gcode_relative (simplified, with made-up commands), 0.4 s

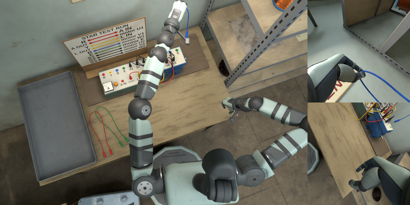R 382 -258 973, -29 -16 -94, 81 49 -33, 17, tips 12 19 104, 12 60 105, 5 36 63, -8 34 56. L 784 -27 1359, 72 -36 -59, -51 29 -81, 0, tips 12 -35 104, 14 -42 105, 6 -38 53, -8 -37 47. Base. Camera 147 166 2268, 24 -2 -97, -10 -100 0

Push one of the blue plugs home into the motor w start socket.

T1 G91 G1 X0.0 Y0.0 Z0.0 A0.0 B0.0 C0.0 S17.5
T2 G91 G1 X1.5 Y0.8 Z18.3 A-1.7 B-0.4 C-0.1 S0.0
